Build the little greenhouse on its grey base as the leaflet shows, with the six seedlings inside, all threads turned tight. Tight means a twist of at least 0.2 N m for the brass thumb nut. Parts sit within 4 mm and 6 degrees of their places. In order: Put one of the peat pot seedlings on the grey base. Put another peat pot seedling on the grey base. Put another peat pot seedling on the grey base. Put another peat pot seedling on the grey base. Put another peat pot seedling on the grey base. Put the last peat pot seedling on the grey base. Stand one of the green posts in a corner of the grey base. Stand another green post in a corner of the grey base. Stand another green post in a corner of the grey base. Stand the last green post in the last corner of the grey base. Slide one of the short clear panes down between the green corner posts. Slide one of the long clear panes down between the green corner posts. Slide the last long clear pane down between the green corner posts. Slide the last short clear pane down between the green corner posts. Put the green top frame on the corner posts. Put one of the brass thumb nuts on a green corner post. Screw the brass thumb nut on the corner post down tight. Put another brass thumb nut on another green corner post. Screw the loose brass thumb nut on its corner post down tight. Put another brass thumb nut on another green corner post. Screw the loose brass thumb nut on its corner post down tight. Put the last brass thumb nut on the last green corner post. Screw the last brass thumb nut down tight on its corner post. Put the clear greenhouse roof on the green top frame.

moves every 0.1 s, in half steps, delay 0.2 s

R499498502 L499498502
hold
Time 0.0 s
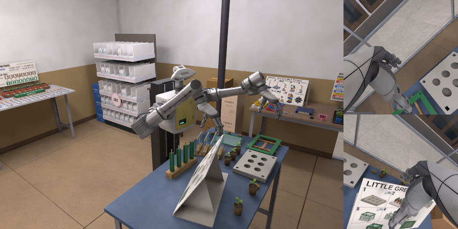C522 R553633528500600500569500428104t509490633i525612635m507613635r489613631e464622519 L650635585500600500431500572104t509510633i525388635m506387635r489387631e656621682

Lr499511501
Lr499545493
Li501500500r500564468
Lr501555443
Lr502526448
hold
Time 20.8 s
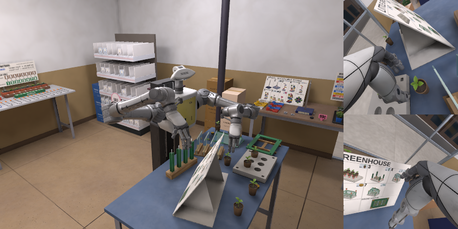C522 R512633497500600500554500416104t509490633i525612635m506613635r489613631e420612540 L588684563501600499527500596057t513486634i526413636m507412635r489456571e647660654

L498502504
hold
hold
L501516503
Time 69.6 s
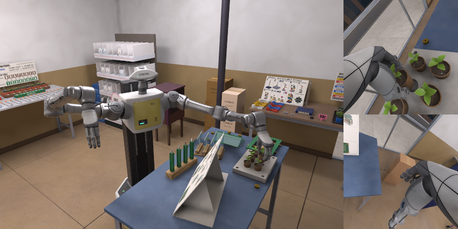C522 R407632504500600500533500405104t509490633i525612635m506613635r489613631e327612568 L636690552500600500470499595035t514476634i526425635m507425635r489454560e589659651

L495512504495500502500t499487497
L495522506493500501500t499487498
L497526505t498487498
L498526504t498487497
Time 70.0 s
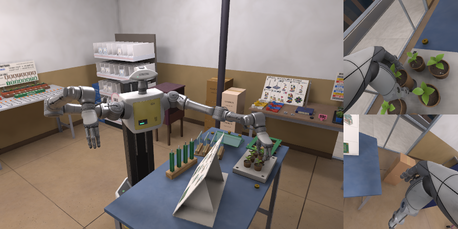C522 R407632504500600500533500406104t509490633i525612635m506613635r489613631e327613568 L635694552499600497470503595035t514476634i526425635m507425635r489454560e590662654

L499526502t498487497
L499524502t498487497
Lt498487497
Lt498487497
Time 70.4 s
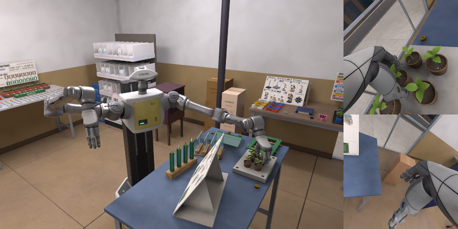C522 R407632504500600500533500405104t509490633i525612635m506613635r489613631e327613568 L635699552499600497470503595035t514476634i526425635m507425635r489454560e589665654

Lt498487497
Lt498487497
Lt499492499i500504500m500504499
Lt500498500i500501500m500501500
Lt500501500i500499500m500499500
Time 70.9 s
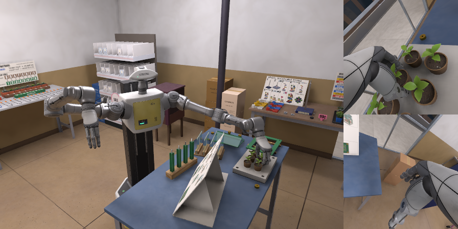C522 R407632504500600500533500405104t509490633i525612635m506613635r489613631e327613568 L635699552499600497470503595035t514476634i526424635m507425635r489454560e589666654

hold
L499500502t500501500i500499500m500499500
Lt500501500
Lt499504500i500496500m500496500
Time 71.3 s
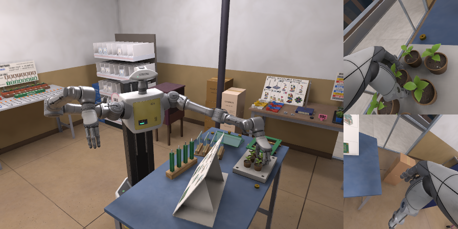C522 R407632504500600500533500405104t509490633i525612635m506613635r489613631e327613568 L635700552499600497470503595038t514477634i526423635m507423635r489454560e589666654

Lt499507500i500493500m500491500r500502504
Lt499508500i499491500m500490500r500503507
Lr500502508
Lr500501506
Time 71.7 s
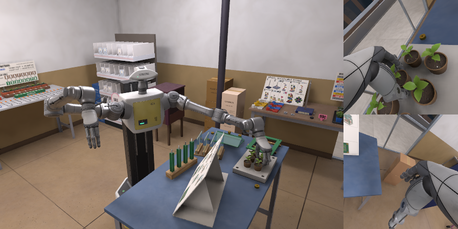C522 R407632504500600500533500406104t509490633i525612635m506613635r489613631e327613568 L635700552499600497470503595051t513483634i526416636m507415636r489456564e589666654

Lr500500504
Li500499500r500500503
hold
hold
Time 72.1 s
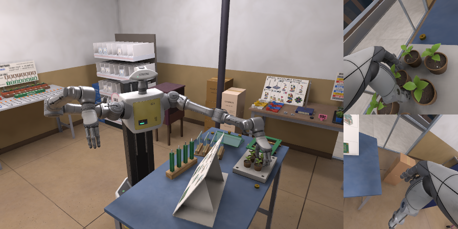C522 R407632504500600500533500405104t509490633i525612635m506613635r489613631e327613568 L635700552499600497470503595058t513486634i525413636m507412636r489456571e589666654

hold
L498490504
L498462504
L501440503
L499432502
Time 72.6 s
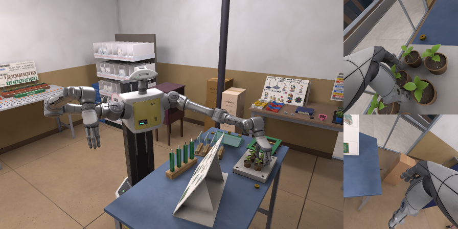C522 R407632504500600500533500406104t509490633i525612635m506613635r489613631e327613568 L635697552499600497470503595058t513486634i525413636m507412636r489456571e589664655

L499444502
L499468502
hold
L499498502499500502500
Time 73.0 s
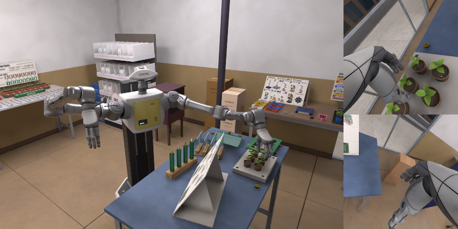C522 R407632504500600500533500405104t509490633i525612635m506613635r489613631e327613568 L635686552499600497470503595058t513486634i525412636m507412636r489456571e590659653

hold
hold
hold
R499490502e504496493 L501490503e499486497
R499478502e504484493 L501478503e499472497
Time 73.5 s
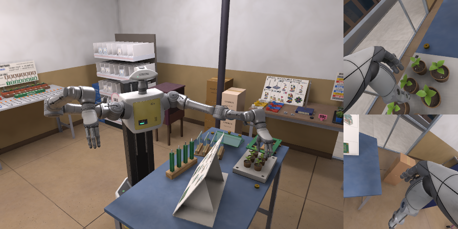C522 R407632504500600500533500406104t509490633i525612635m506613635r489613631e327613568 L635685552498600496470503595058t513486634i525412636m507412636r489456571e590659653

R500464504e504470493 L500464504e498464495
R500456504e504462493 L498456504e498458495
R498446504e507462490 L499446502e497452492
R499448502e508466489 L499448502e498454490
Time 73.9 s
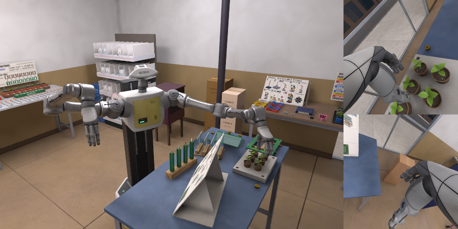C522 R407627504500600500533500406104t509490633i525612635m506613635r489613631e327606568 L635680552498600496470503595058t513486634i525412636m507412636r489456571e590651654

R499456502e506468489 L499454502e497458492
R499458502e505464491 L499460502e497460494
R499454502e504460493 L498454504e498456495
R498454504e504460493 L498454504e498456495
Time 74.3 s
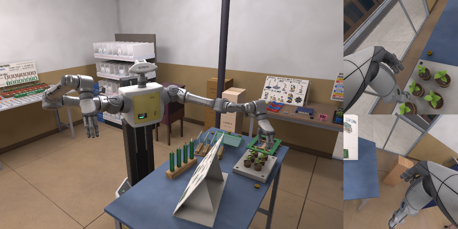C522 R407615504500600500533500406104t509490633i525612635m506613635r489613631e328597567 L635668552498600496470503595058t513486634i525412636m507412636r489456571e591642653

R498456504e503460495 L499456502e497456492
R498456504e504462493 L499456502e497456492
R501454503e505462491 L499454502e497456492
R501456503e504460493 L500456504e498456495
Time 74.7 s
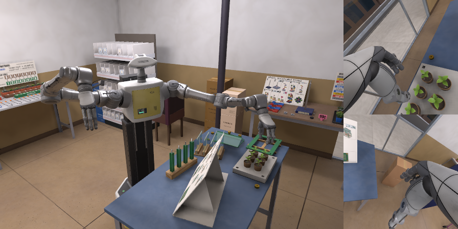C522 R407605504500600500533500406104t509490633i525612635m506613635r489613631e328588567 L635659552498600496470503595058t513486634i525412636m507412636r489456571e591632653

R498456504e504460493 L498456504e498456495
R498456504e503460495 L499456502e497456492
R498462504e503462495 L499462502e497460492
R499472502e501466498 L499472502e497468494
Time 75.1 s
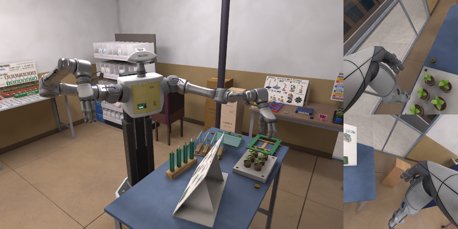C522 R407596504500600500533500405104t509490633i525612635m506613635r489613631e328578567 L635649552498600496470503595058t513486634i525412636m507412636r489456571e591623654

R499486502e502482496 Le497482494
hold
L500498504
hold
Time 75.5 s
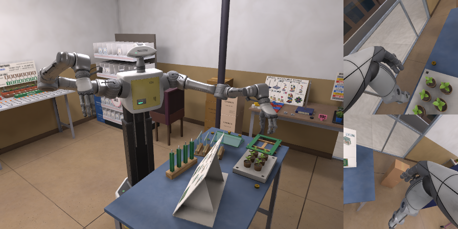C522 R407593504500600500533500406104t509490633i525612635m506613635r489613631e327572568 L635646552498600497470503595058t513486634i525412636m507412636r489456571e590618654

hold
hold
Lt500501500i500498500m500502499
Lt499507501i498491501m499517492
Lt497516501i494483501m499535472
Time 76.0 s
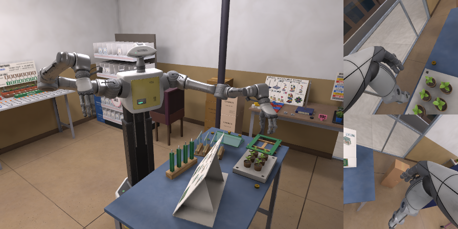C522 R407593504500600500533500405104t509490633i525612635m506613635r489613631e327573568 L635646552498600496470503595058t512487634i525411636m507414635r489456571e591618654

Lt497521499i494483500m500534458
Lt497517498i493485498m502522457
Lm503508472
Lm500503487
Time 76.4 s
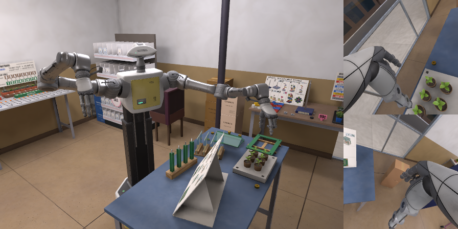C522 R407593504500600500533500405104t509490633i525612635m506613635r489613631e327573568 L635646552498600496470503595069t509507634i519393636m507451594r489456571e591618654

Lm500501495
Li500499500
hold
hold
L488476501500502500500t501496501i500502501
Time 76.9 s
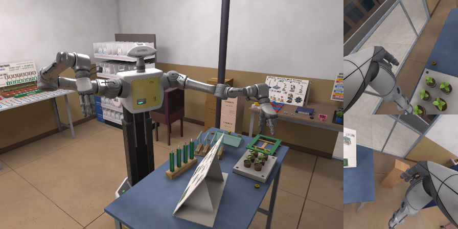C522 R407593504500600500533500405104t509490633i525612635m506613635r489613631e327573568 L635646552498600496470503595073t509510633i516388634m507453580r489456571e591618654

L471454499500506500500t501493501i500504501
L439448495500514500500t502490501i500507501
L409456493500522500500t502490500i500509500
L387466491501526498500t502490500i500510500
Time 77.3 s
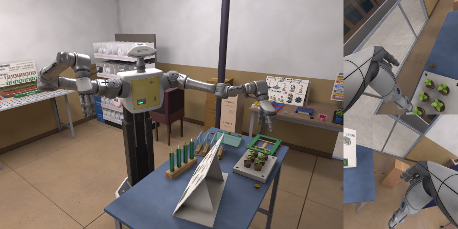C522 R407593504500600500533500406104t509490633i525612635m506613635r489613631e327573568 L629639551498600496475503597064t510503634i516393636m507453580r489456571e591616655

L373478488502528501500t502490500i500510500
L367488487502530501500t502490500i500511500
L367494487502530501500t502489500i500511500
L367498487502532501500t502490500i500511500
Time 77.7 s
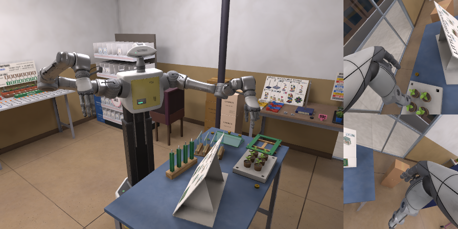C522 R407593504500600500533500405104t509490633i525612635m506613635r489613631e327573568 L602633548499600497495503600045t512491634i517406636m507453580r489456571e591618655

L367502487503532504500t502490500i500511500
L365504486501530503500t502492500i500511500
L365506486502530501500t501493500i500505500
L367506487502532501500t500499500
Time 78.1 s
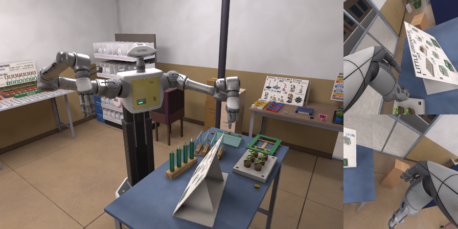C522 R407593504500600500533500405104t509490633i525612635m506613635r489613631e327573568 L570634545499600498521502598025t514478634i517421636m507453580r489456571e588622650

L367508487502532501500t500499499i500506499m500500499r500500499
L369510488500530500500t500501500i500502500m500499500r500501500
L369514488500530500500t500497500i499502500r500501500
L370522489501530503500t500496500i500503500m500499500r500500499
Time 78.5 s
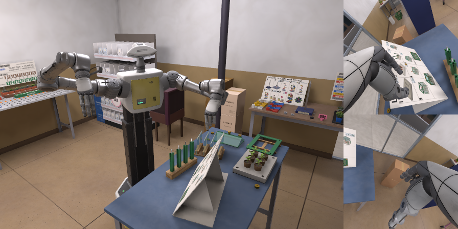C522 R407593504500600500533500405104t509490633i525612635m506613635r489613631e327573568 L545636542500600499540500592021t514477634i517425635m507453580r489457571e583624639

L372530490501530503500t500500501i499500500r500499500
L375540489500528500500t500499500i500502500
L384552489500526500500i500499500m500501501r500500501
L404568493500522500500t500499500i500499500
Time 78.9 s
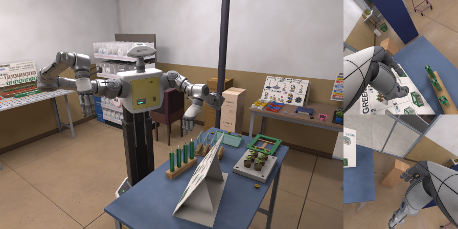C522 R407593504500600500533500405104t509490633i525612635m506613635r489613631e327573568 L513644539500600501561499579020t514475634i516425636m507452580r489456571e573629627

L429580497499516502500
L460572499497510501500
L483556502
L496530503
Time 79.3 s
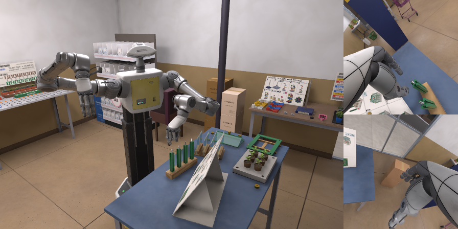C522 R407593504500600500533500405104t509490633i525612635m506613635r489613631e327573567 L500660537501600500569499572019t514474634i516424636m507453581r489457571e565637623

hold
hold
hold
L501514503
L501532503
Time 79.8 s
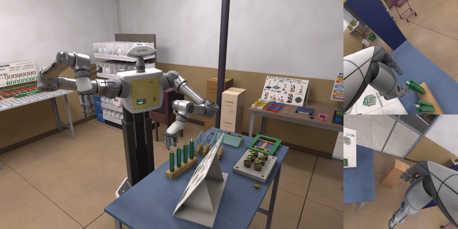C522 R407593504500600500533500406104t509490633i525612635m506613635r489613631e327573568 L499662537500600500569500572019t514474634i516424636m507453581r489457571e564640623

L501546503
L499554502499500502500
L499548502
L501534503
